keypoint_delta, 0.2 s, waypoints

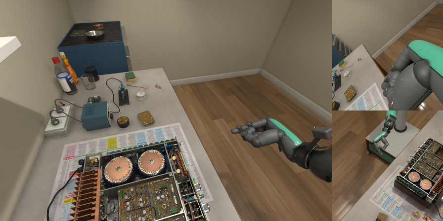R 237 402 329, -80 48 35, 46 13 88, 0, tips 30 55 100, 26 59 153, 9 54 93. Camera 620, 0 68 74, 100 0 0

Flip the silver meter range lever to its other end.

R491526510489493468483494470t501500500i500498499m500500500
